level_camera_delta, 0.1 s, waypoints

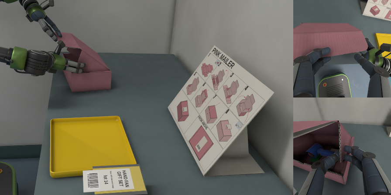R -231 473 1257, 72 32 62, 65 1 -76, 0, tips 0 -5 145, 12 12 146, -12 10 143. L -343 377 1321, 64 76 -6, 10 -16 -98, 58, tips 0 39 145, 12 -37 145, -12 -36 146. Base. Camera 584, 4 43 90, 100 -9 0

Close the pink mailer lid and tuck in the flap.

R500498502499499500500t500512494i500484494m500497499 L501526501503501481502t500500500i500499502m500496501 B500500500
